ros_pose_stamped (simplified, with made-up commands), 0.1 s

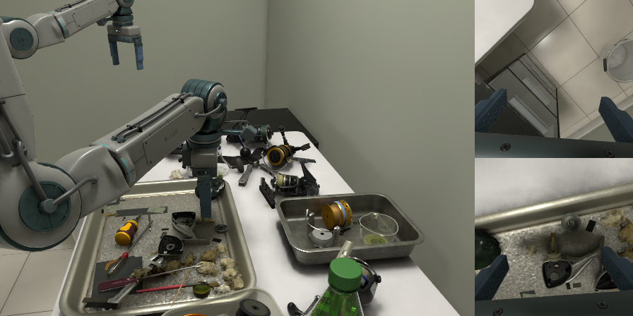R 413 -357 73, 0 0 -100, -79 -61 0, 110. L 724 240 223, 0 0 -100, 0 100 0, 110. Camera -113 -814 490, 73 53 -43, 58 -81 0
right_pose: {position: {x: 0.4128, y: -0.3575, z: 0.0727}, orientation: {x: -0.898, y: 0.440, z: 0.000, w: 0.001}}
right_gripper: {position: 0.1100}
left_pose: {position: {x: 0.7243, y: 0.2396, z: 0.2231}, orientation: {x: 0.000, y: -1.000, z: -0.001, w: 0.001}}
left_gripper: {position: 0.1100}

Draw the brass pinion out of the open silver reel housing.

right_pose: {position: {x: 0.4137, y: -0.3579, z: 0.0679}, orientation: {x: -0.897, y: 0.441, z: 0.000, w: 0.001}}
right_gripper: {position: 0.0700}
left_pose: {position: {x: 0.7245, y: 0.2396, z: 0.2229}, orientation: {x: 0.000, y: -1.000, z: -0.001, w: 0.000}}
